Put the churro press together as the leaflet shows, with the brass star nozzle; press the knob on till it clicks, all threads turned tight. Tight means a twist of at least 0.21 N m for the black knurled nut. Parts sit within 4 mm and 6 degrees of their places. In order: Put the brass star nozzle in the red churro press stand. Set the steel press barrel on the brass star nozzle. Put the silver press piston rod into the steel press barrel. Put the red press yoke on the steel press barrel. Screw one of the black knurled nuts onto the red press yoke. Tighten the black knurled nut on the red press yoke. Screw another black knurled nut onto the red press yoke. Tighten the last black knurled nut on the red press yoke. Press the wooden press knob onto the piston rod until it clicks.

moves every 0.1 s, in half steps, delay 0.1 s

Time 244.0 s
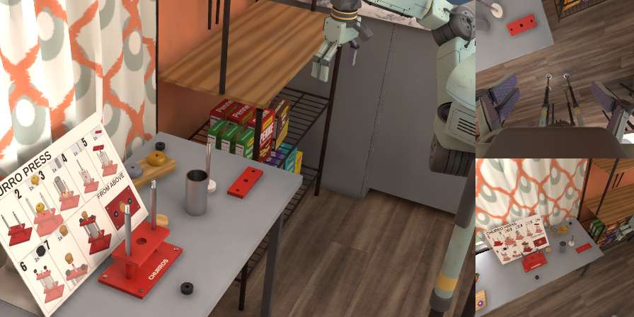C533 R577702661500600500570500571120e656678685

hold
B504502505
B513509517
B525518533
B536528548
B544534559
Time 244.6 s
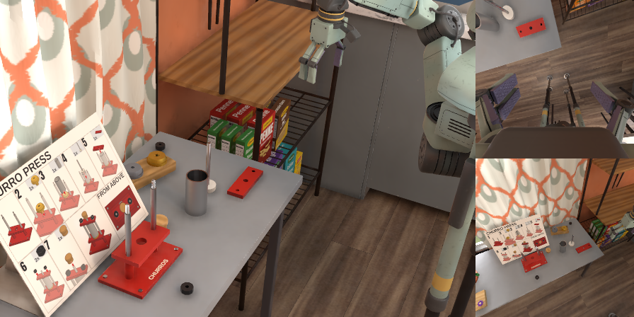C533 R564702655499600500566500575120e645678684

B549538566
B549539568
B545536563
B539530555
B531523542
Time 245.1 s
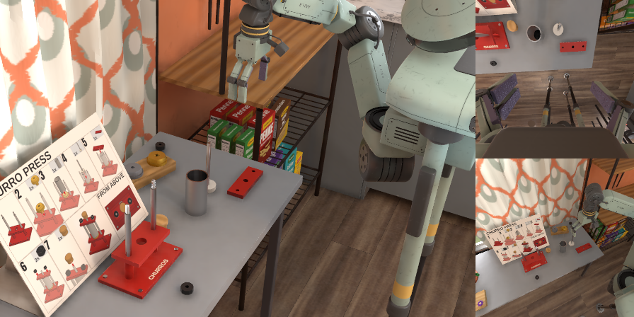C533 R517703627500600500547500588120e591678674

B519514525
hold
hold
hold
hold
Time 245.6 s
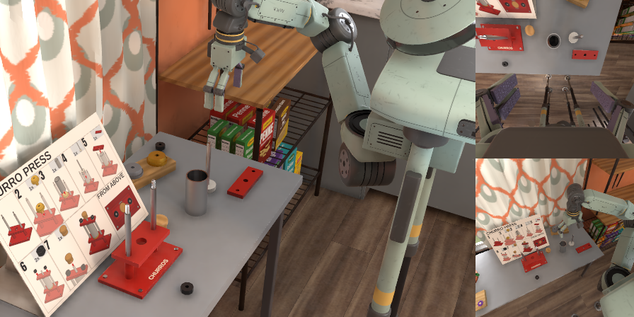C533 R506702618500600500542500591120e572678667

hold
hold
R488520515500514500460
R472544533500530500460
R458564551500538500460
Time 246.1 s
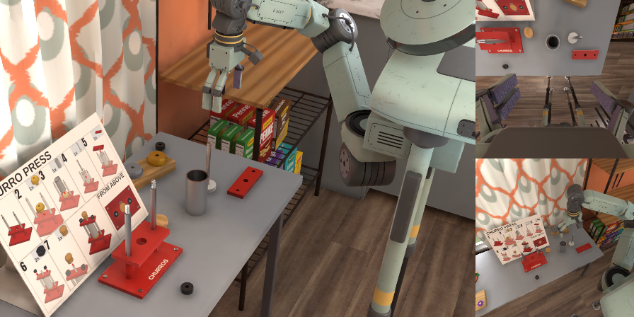C533 R505705619500600500547500588119e573678667

R448572560500538500460
R442576566500538500460
R442574568500536502467e491522511
R441576569502538502500
R444574568502538502500
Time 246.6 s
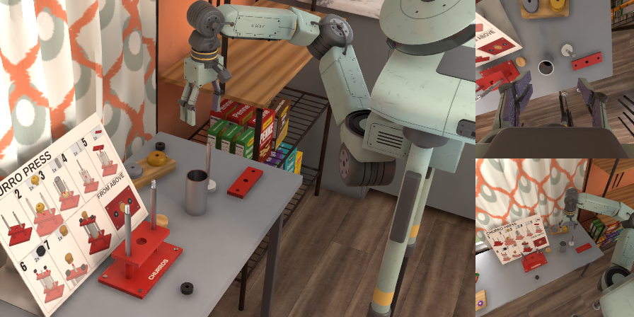C533 R491723635501600499574500568078e571684670

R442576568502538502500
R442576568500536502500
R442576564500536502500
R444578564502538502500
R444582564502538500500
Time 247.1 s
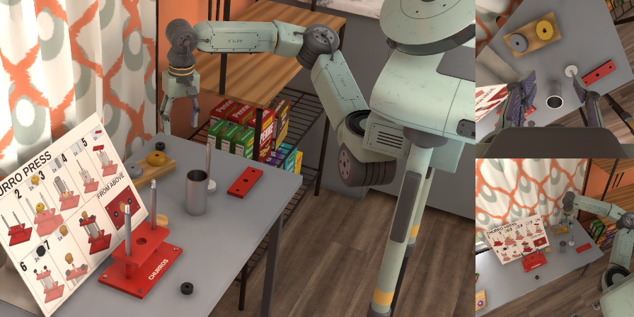C533 R476743652500600499592500540068e565692673

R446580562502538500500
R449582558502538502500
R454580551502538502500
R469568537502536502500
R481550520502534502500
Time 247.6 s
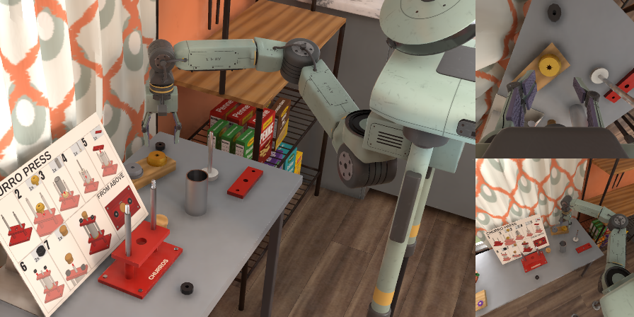C533 R464764667501600500600499507068e555702673

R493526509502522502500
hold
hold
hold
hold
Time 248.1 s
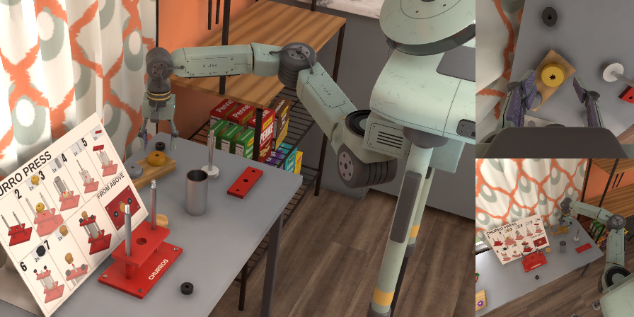C533 R463769668500600500600500494068e553705673

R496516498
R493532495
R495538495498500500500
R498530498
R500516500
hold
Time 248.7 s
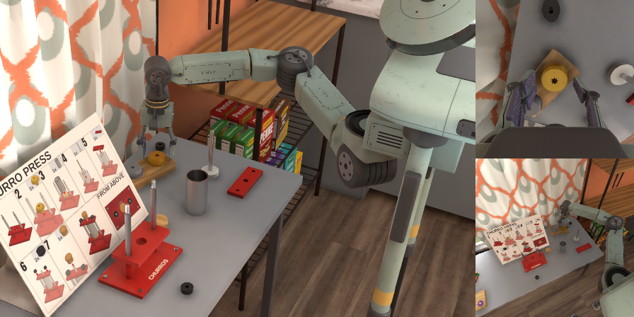C533 R462775668500600500600500494068e552709674

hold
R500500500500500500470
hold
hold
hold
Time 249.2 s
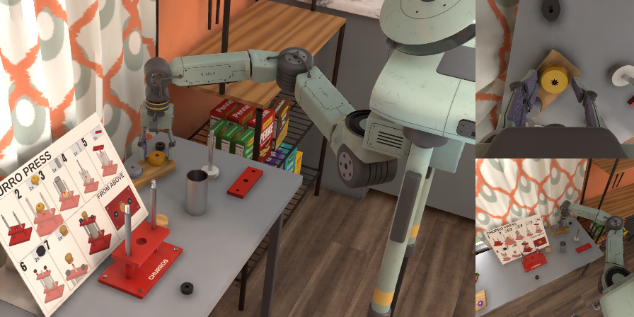C533 R462776668500600500600500494058e552709674

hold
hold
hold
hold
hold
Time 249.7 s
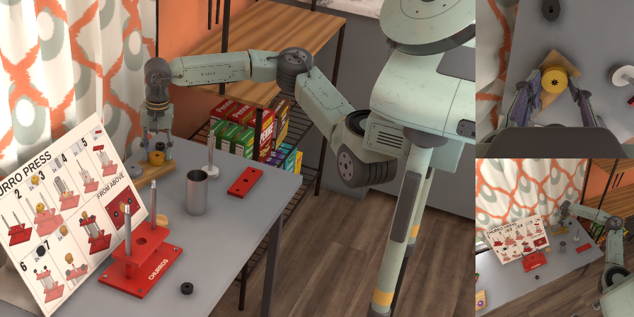C533 R462776668500600500600500494049e552709674

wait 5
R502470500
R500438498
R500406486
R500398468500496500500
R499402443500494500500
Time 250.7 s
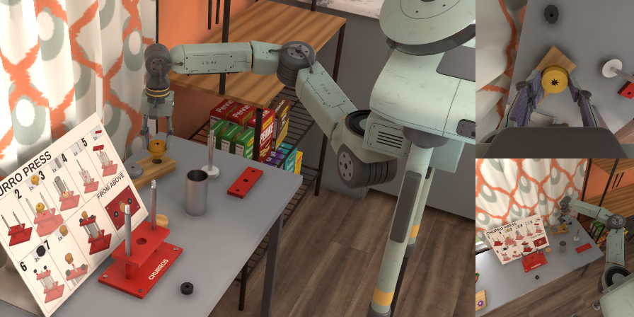C533 R462763666500600500600500494049e552704672

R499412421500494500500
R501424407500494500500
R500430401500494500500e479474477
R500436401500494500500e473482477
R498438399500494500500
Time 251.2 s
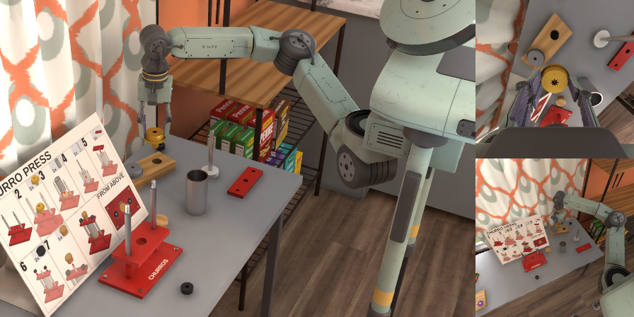C533 R462743645500600500600500500049e550694667

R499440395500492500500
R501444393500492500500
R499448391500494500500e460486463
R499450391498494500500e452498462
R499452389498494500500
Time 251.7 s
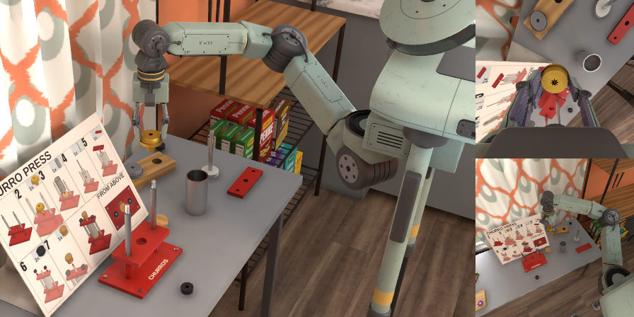C533 R462729618500600500600500506049e542688659

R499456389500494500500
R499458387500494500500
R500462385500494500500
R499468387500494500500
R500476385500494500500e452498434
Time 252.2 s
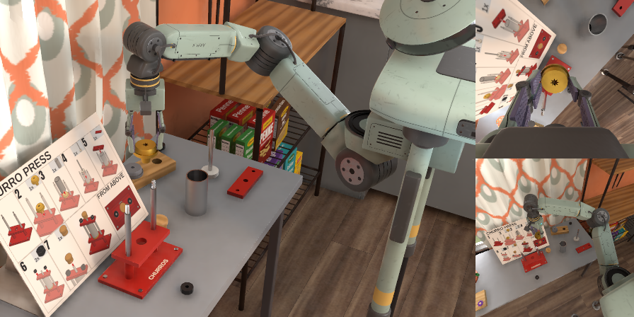C533 R461719589500600500599500511049e530683645

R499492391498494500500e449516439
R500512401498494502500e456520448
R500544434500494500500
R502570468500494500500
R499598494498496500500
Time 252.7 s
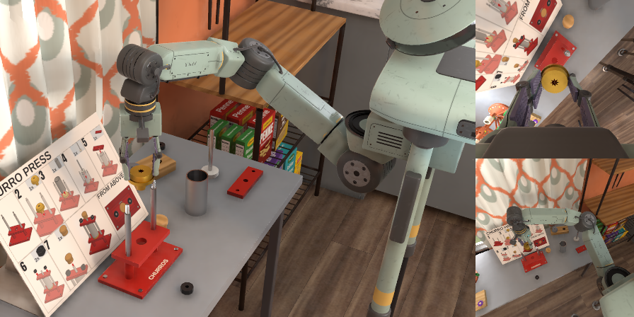C533 R461722566500600501599500517049e519686631

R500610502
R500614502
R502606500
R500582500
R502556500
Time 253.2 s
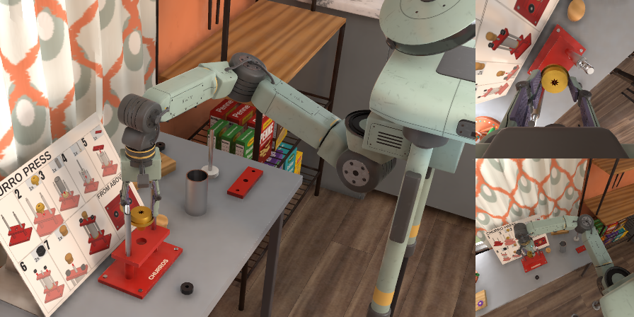C533 R461750566500600500598500518049e516698637

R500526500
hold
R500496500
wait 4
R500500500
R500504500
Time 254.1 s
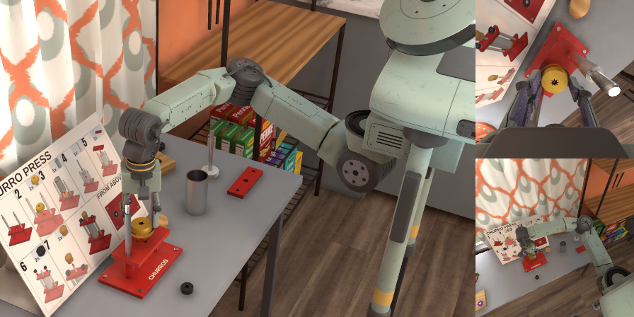C533 R461756566500600500598500518049e516702638

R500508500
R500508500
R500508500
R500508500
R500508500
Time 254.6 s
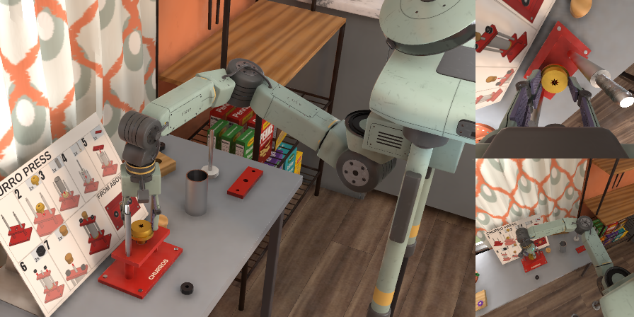C533 R461758566500600500598500518049e515703638

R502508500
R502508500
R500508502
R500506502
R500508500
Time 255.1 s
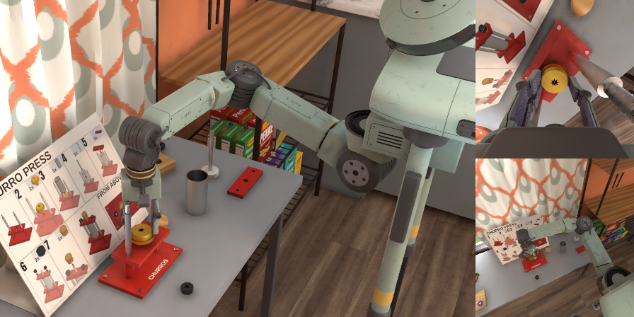C533 R461761566500600500598500518049e515704638

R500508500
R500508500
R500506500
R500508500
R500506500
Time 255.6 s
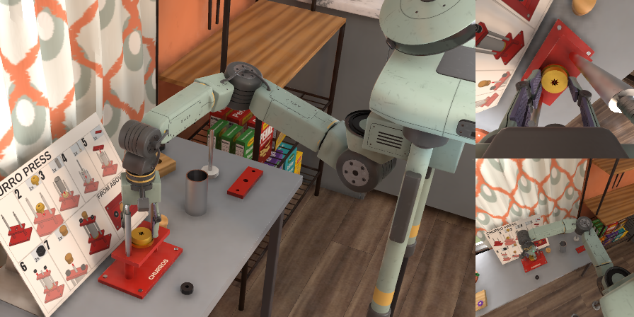C533 R461763566500600500598500518049e515705639

hold
R500498500
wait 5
R502500500500500500510
hold
hold
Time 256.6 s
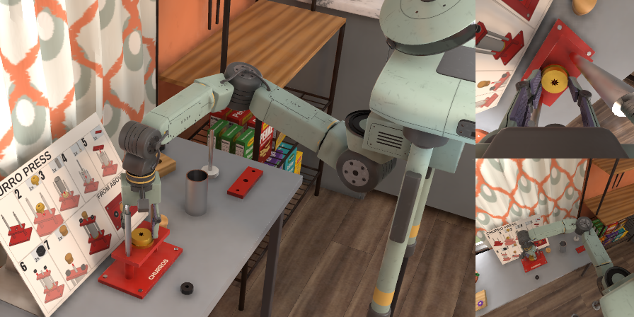C533 R461764566500600500598500518051e515705639

hold
hold
hold
R500470500
R500440500
R500406500
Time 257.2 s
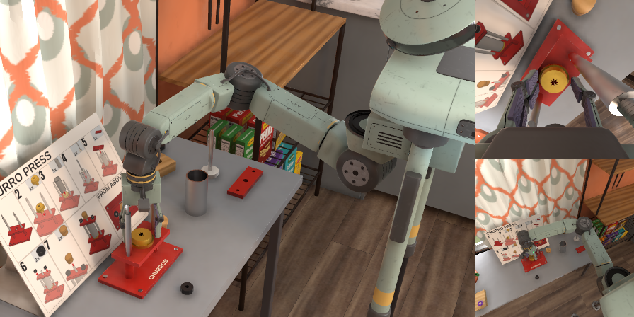C533 R461762566500600500598500518059e515705639

R500394500
R500386500
R502390500
R505406507
R510424517502500500517
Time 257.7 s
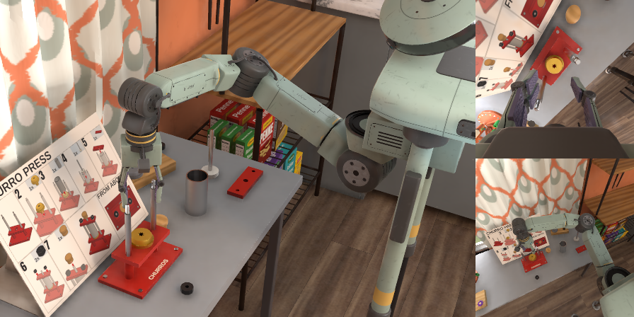C533 R462736566500600499598500518059e518693635

R523454547
R537476575
R549500597
R552512601
R553524599
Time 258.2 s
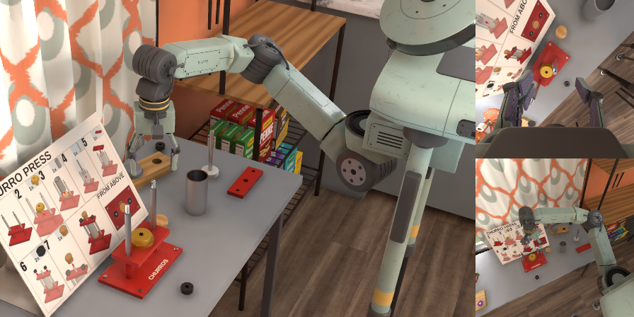C533 R469725580499600500598501518076e527688645

R553530599
R553538599
R549542595
R547552592
R546558588
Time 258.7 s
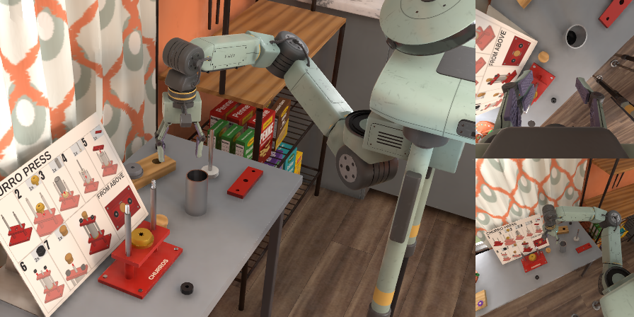C533 R482733604499600500598501518076e545695665

R541568579
R534572567
R521564541
R512550522
R503528506
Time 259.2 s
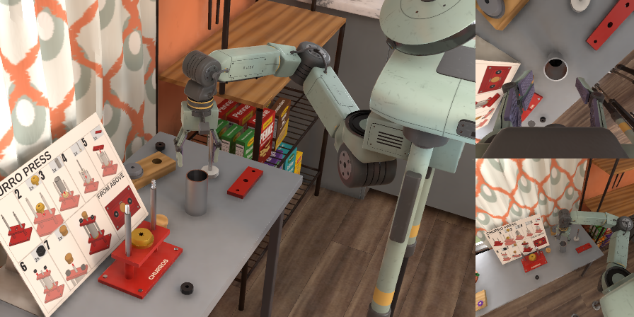C533 R491749623499600500598501518076e561707677

hold
hold
hold
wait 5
R498520500
R496542500
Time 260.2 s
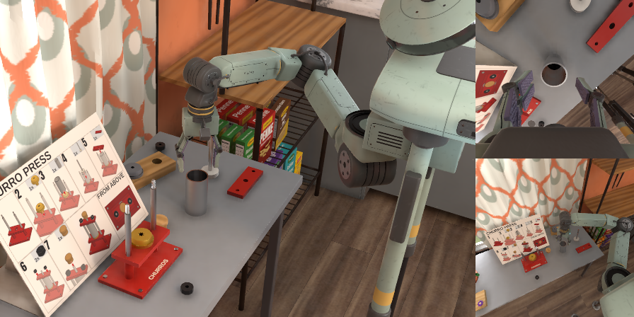C533 R491753623500600500598500518076e562708678

R498560500
R500562500
R500552500
R500540500
R500520500
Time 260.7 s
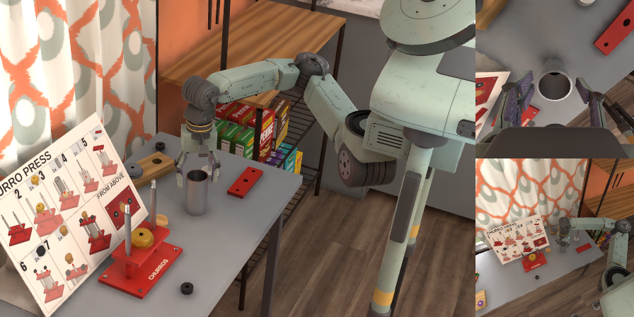C533 R491766623500600500598500518076e562715679

hold
hold
R500498498500500500470
hold
R500500500
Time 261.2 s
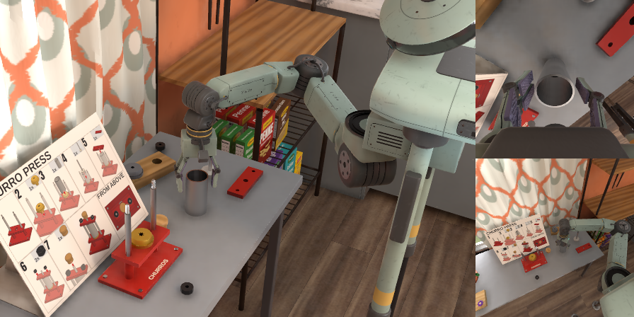C533 R491768623500600500598500518075e562716679

hold
hold
hold
hold
hold
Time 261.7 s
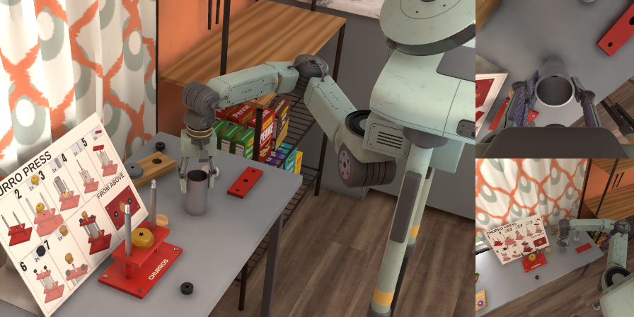C533 R491768623500600500598500518057e562716679

hold
hold
R500470500
R500436498
R499402492
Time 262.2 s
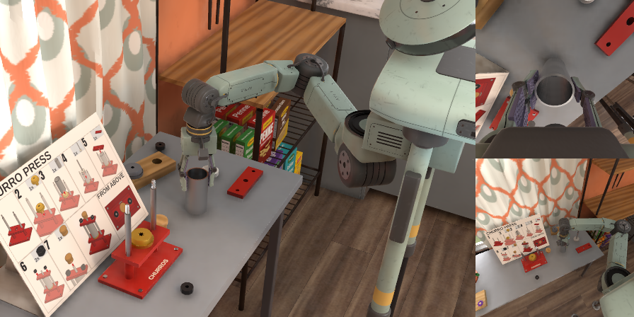C533 R491763623500600500598500518057e562713678

R500386480
R500384466
R500390450
R498396435
R493404425
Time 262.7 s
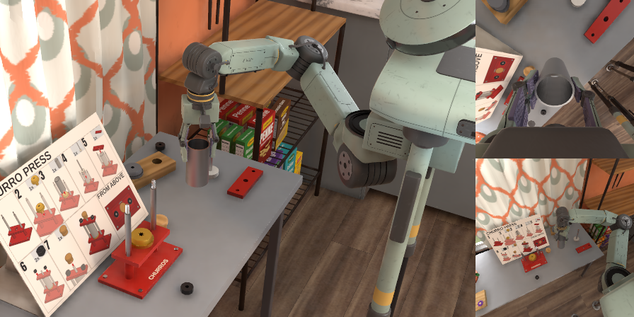C533 R491737615500600500598500518057e558701674

R488412416
R482422413
R471428408
R461436405
R449446405
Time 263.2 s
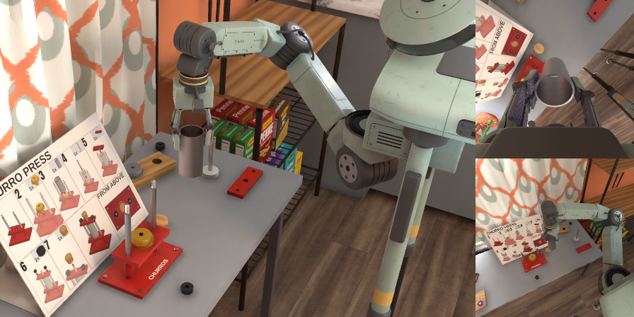C533 R485716591500600501598500518057e541684655

R439454406
R426470413
R419486420
R421514434
R430540449
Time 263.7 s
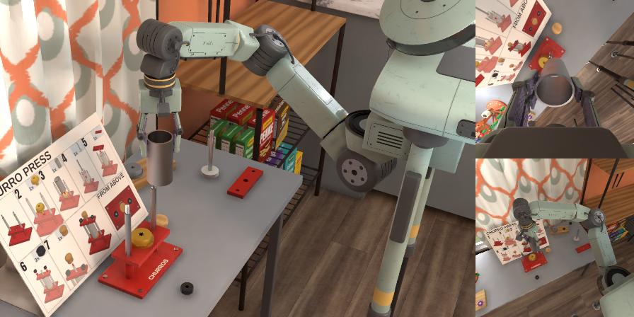C533 R467710569501600500598499518057e524680632

R455574474
R481598492
R498610504
R500606504
R500586502
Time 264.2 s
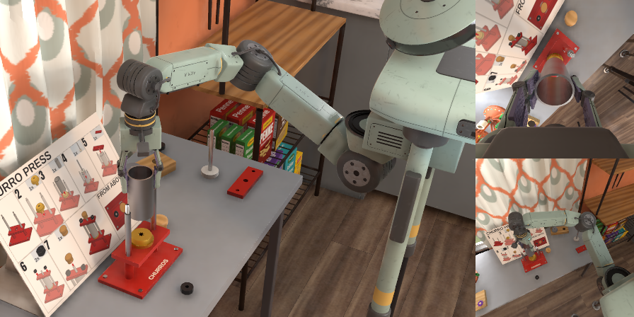C533 R461731566500600500598500518057e519688632

R500560500
R502528500
hold
hold
hold
hold
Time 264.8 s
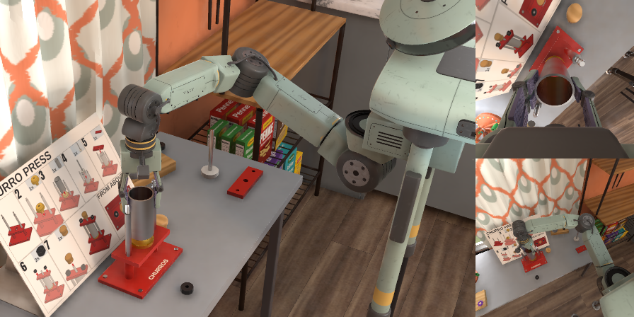C533 R461742566500600500598500518057e517694635

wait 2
R500500500
R500504500
R500508500
R500508500
R500508500
R500506500
